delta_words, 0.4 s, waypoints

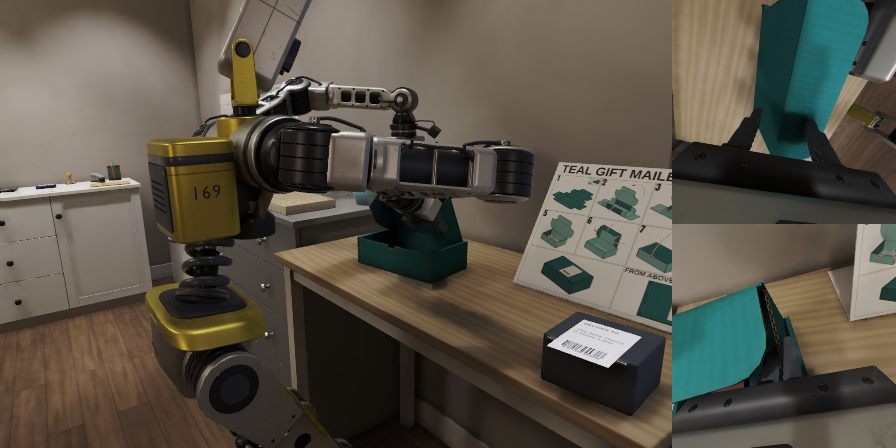R 240 262 1050, 63 60 49, 58 4 -81, 2. L 166 173 1162, -2 100 -1, -77 -2 -64, 59. Base. Camera 386, -1 23 97, 100 4 0

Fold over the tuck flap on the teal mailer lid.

R up 1 away 1 tipnear 1 close 2 L right 6 down 30 away 4 tipnear 5 tipleft 5 close 16 B500500500
